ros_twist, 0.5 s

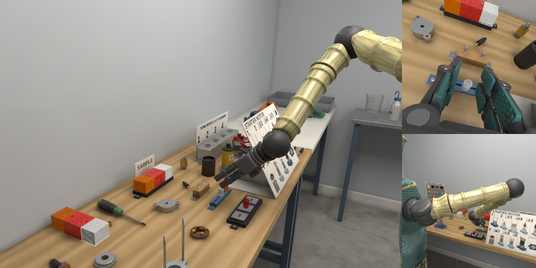R 684 -291 951, 73 1 -68, 1 -100 0, 35. Camera 284 647 1435, 45 -84 -31, -88 -48 3

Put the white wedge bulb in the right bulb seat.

twist: {linear: {x: 0.027, y: -0.010, z: -0.017}, angular: {x: -0.01, y: 0.01, z: 0.00}}
gripper: {position: 0.037}
